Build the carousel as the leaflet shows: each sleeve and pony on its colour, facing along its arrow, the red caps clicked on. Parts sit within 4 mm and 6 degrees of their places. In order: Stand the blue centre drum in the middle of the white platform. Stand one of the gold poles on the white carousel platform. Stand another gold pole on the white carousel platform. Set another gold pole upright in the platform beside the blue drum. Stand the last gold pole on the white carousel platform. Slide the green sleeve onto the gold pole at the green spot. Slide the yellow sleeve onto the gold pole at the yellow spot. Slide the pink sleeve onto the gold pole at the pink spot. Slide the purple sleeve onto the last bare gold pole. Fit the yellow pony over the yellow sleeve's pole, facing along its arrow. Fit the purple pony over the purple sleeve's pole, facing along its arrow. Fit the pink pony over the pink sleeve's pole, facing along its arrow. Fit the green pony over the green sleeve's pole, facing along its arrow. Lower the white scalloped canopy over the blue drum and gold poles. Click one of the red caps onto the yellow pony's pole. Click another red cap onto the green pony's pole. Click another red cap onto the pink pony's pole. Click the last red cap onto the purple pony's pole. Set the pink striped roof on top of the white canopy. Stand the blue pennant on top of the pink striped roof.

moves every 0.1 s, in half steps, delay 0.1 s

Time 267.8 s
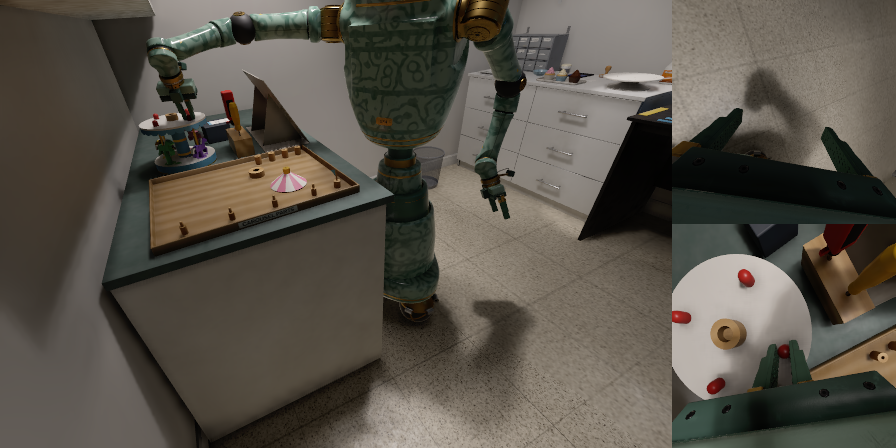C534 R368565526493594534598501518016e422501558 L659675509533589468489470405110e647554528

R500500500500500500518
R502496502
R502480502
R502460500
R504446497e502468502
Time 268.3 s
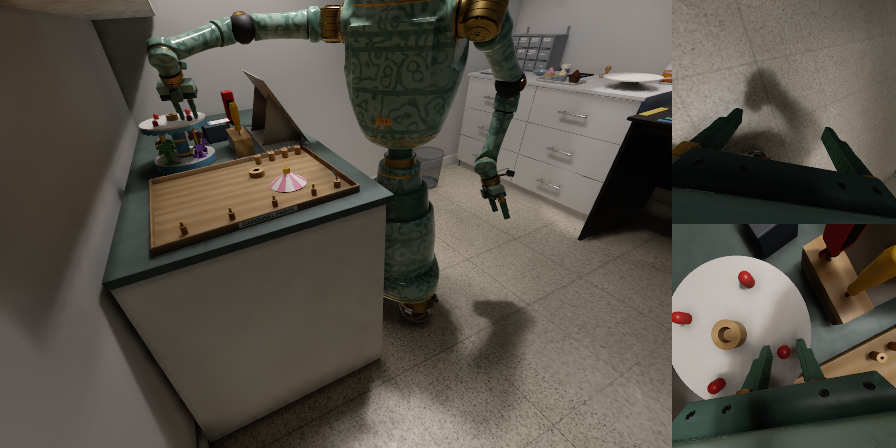C534 R368564526493594534598501517034e422501558 L659675509533589468489470405110e647554528

R513444493502500500500e502462500
R540460473504500500500e504472502
R570484454506500501500
R588506442510500501500
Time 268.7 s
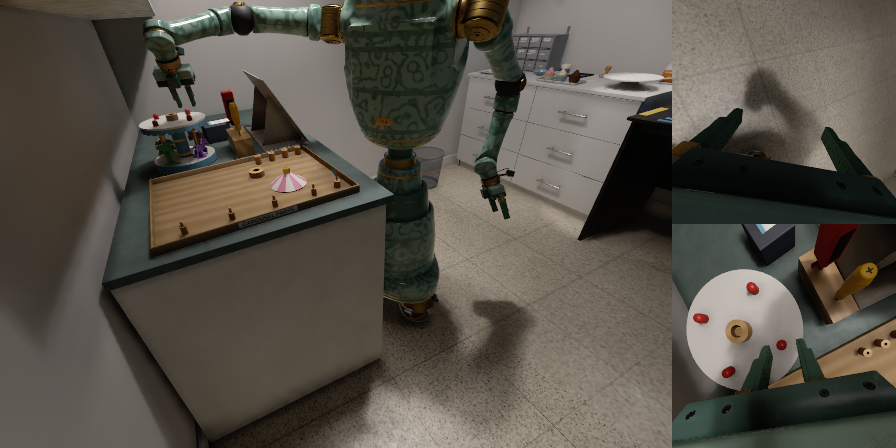C534 R374553522492593536598501518034e423494559 L659675509534589468489470405110e648554528

R592522439512502501500
R592534439512502501500
R594538439514500500500
R592536441514500500500
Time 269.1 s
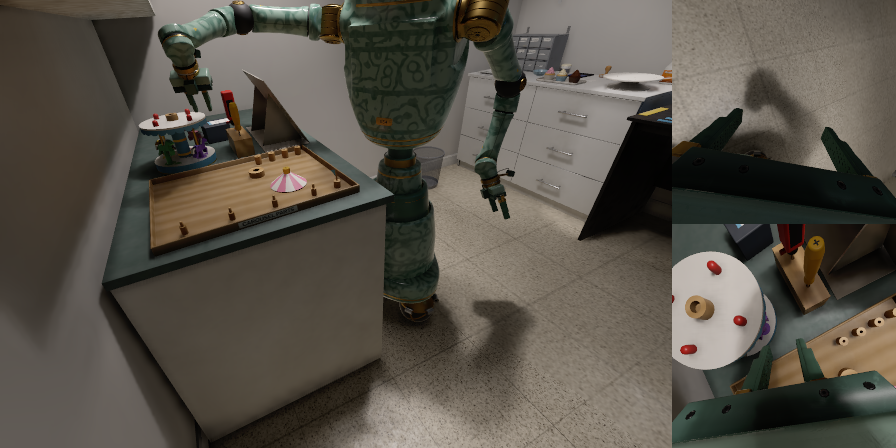C534 R390557512491590542598502517034e423494554 L659675509533589468489470405110e648554528

R592536439514500502500
R594536441516500502500
R594536441516500502500
R592536441516500502500
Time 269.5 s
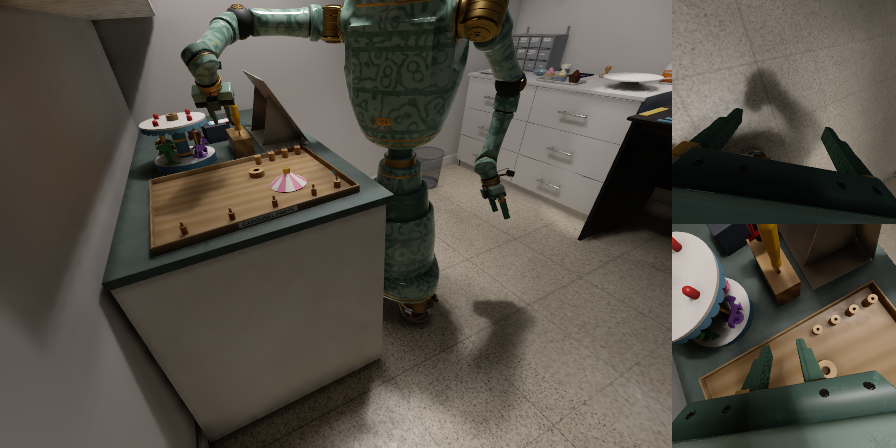C534 R409564499490585552598501518034e425498540 L659675509533589468489470405110e648554528

R592536441514500502500
R590534442514500502500
R590534440514500502500
R592536441512500501500
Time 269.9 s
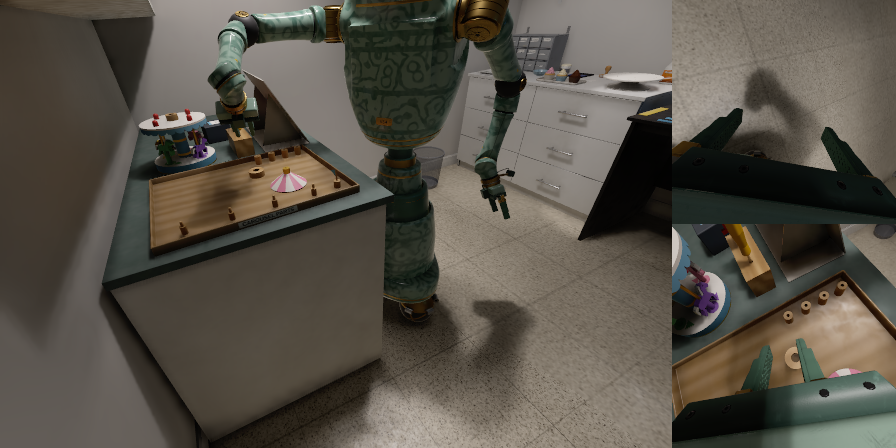C534 R428572487488578561598501518034e432503522 L659675509533589468489470405110e648554528

R592536441510500501500
R588534442510500501500
R583532446508500501500
R566526458504500500500
